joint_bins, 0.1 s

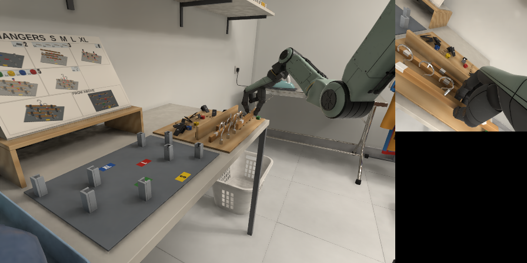R joints 67 23 89 28 -87 -48, 408 -497 84, 0 -1 -100, 97 -24 0, 6, tips 20 43 148, 31 68 150, 9 69 150, -14 51 68. Torso joints 648. Base. Camera 365 490 346, 27 -89 -36, -95 -30 2

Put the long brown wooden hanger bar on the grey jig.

127 132 137 128 117 135 0 128 128 128 128 128 128 128 128 128 128 128 128 128 128 128 128
